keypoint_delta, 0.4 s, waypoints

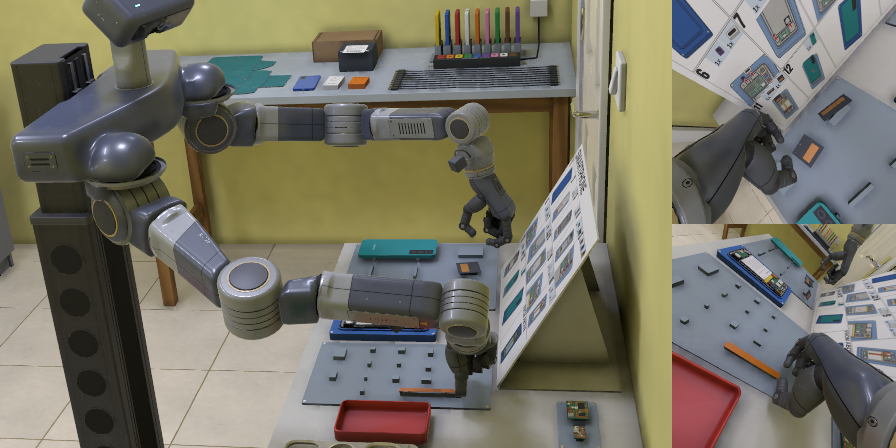R 130 877 1340, 0 100 2, 17 -2 99, 7, tips 17 32 107, 18 64 108, 6 43 74, -10 40 66, -21 39 60. L 217 837 1786, -37 92 13, -84 -39 39, 11, tips 18 -28 107, 18 -65 108, 6 -44 74, -10 -40 66, -21 -39 60. Base. Camera 895, -3 40 92, 100 8 0

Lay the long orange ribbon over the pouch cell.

R500514501503500504501500495t500500500i500500500m500500500r500500499l500500499 L500500500497499502504502498t500500500i500500500m500500501r500500499l500500500
